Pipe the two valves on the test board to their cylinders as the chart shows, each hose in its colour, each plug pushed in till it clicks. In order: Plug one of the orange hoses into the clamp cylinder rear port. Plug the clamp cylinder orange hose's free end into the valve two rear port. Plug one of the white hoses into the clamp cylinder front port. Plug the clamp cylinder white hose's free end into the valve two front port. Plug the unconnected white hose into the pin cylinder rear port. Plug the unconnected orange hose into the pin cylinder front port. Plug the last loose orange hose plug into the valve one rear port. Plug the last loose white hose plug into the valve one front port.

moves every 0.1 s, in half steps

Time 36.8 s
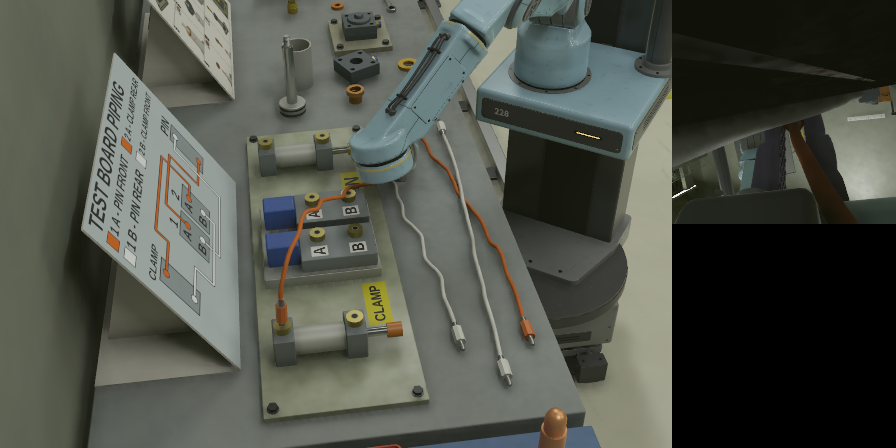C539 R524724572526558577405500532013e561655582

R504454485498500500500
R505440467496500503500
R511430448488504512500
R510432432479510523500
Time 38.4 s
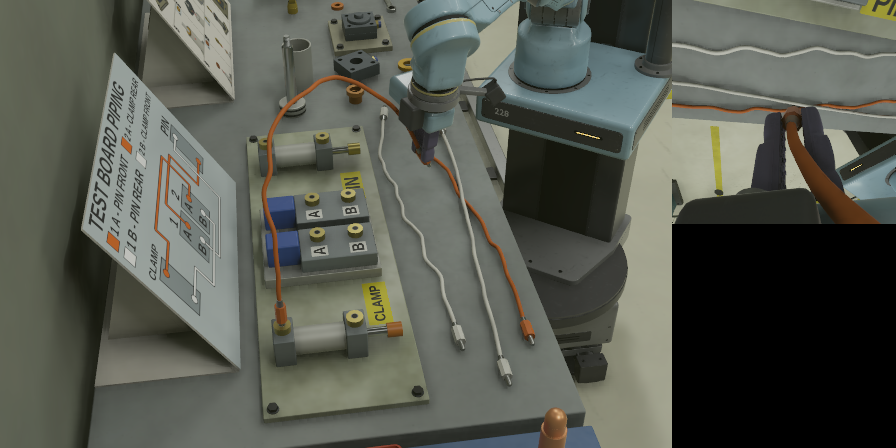C539 R526687516491600504453492588012e572647583

R484482434460530516500e511502494
R480484434460530514500
R477486437459528512500
R475488441457528510500
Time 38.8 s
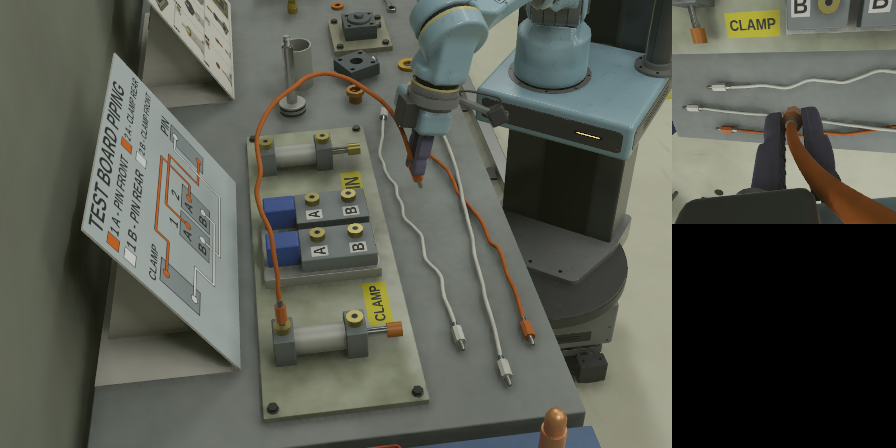C539 R521683502480595478474516595012e573647582

R474492445457528508500
R470492446456528506500
R466494450456526504500
R465500455456524502500
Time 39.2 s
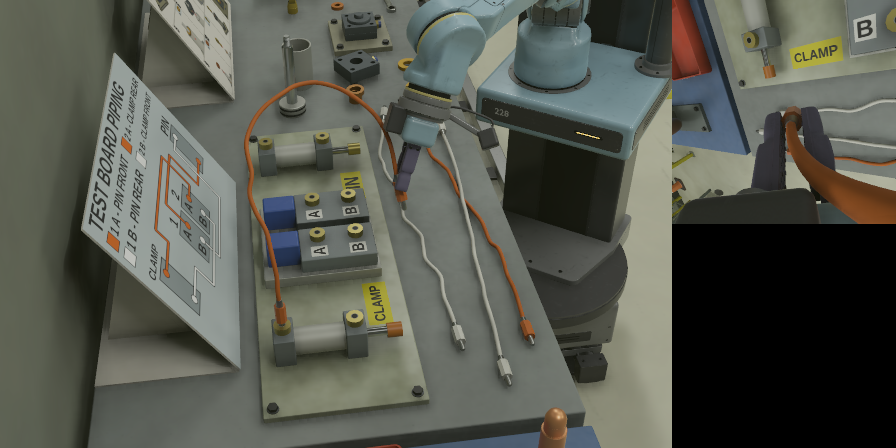C539 R515682490469583454492546588012e575647582

R466502459454524501500
R462504461453522499500
R460506463453520499500
R459510466453518497500
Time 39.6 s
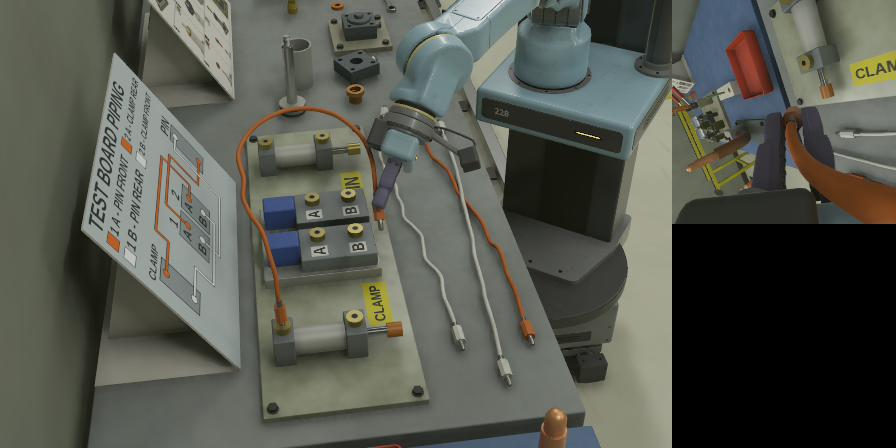C539 R507682481461564434506574567012e574647582

R457514466453516495500
R453516467452516493500
R436522463456514492500
R429524460465508495500
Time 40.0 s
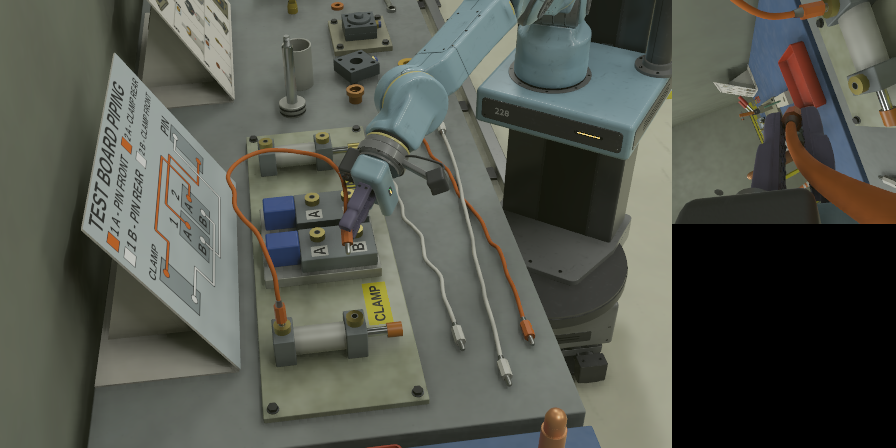C539 R495685473455542421517591538012e566654581

R447524471476504500500
R476520485482500505500
R493518493489500508500
R491526495491500507500
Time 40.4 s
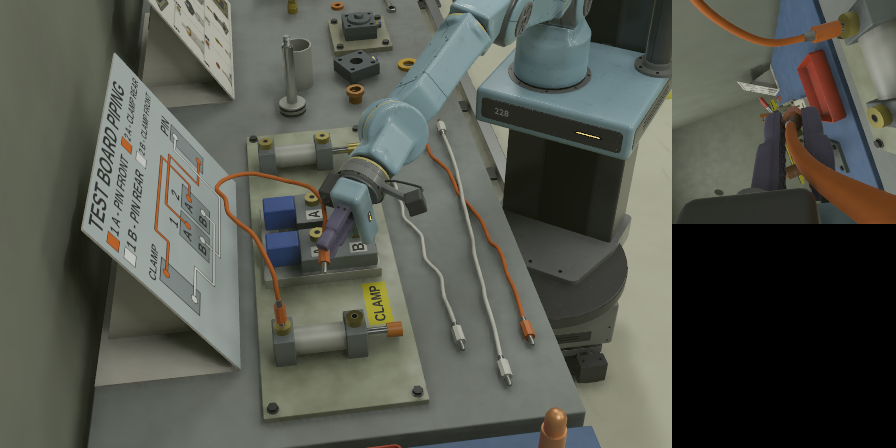C539 R490690470453530417515595527012e556663581

R495520495491500505500
R493516497489500506500
R497514496489500506500
R495510497489500508500e451526521
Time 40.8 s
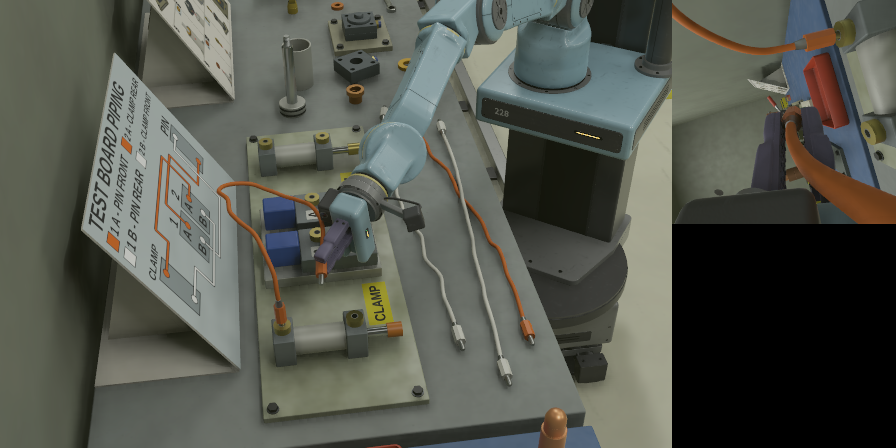C539 R489693469452521415510598519012e547666585

R497504496489498508500e456528519
R495506497487498506500
R493514495483500509500
R488520498477500511500
